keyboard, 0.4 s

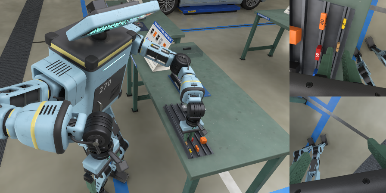R -102 620 361, 0 100 0, -47 0 -88, 110. L 265 881 729, -1 100 0, -97 -1 -26, 19. Base. Camera 952, 2 64 77, 100 -4 0

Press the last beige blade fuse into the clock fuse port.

L> f26
